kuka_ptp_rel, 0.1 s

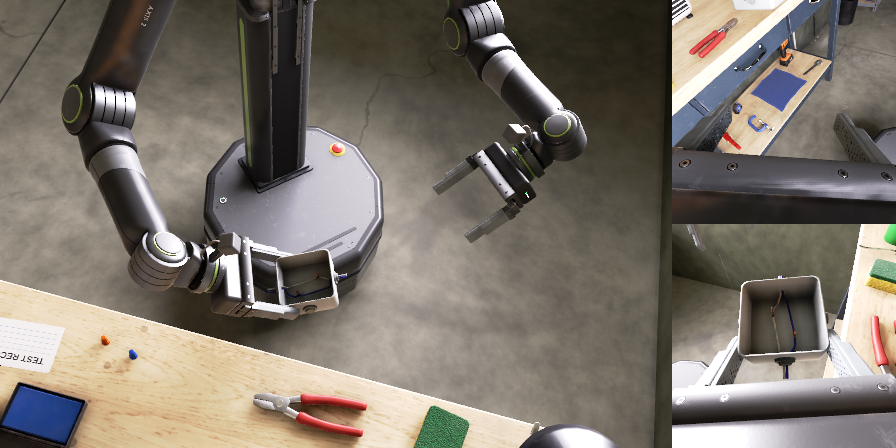R joints 12 40 81 96 -74 -78, 536 -326 99, 36 78 -52, 92 -39 5, 84. L joints 28 -2 74 60 -91 85, 545 -7 82, -4 -86 -50, -95 19 -25, 110. Torso joints 855. Camera 948 -561 1117, -40 30 -87, 51 86 7

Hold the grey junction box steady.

R: PTP_REL {A1 0.63, A2 -3.39, A3 -1.63, A4 -0.19, A5 -0.74, A6 -3.96}
R: GRIP(74.7)
L: PTP_REL {A1 -0.17, A2 -0.46, A3 -0.49, A4 -0.40, A5 0.58, A6 -0.70}
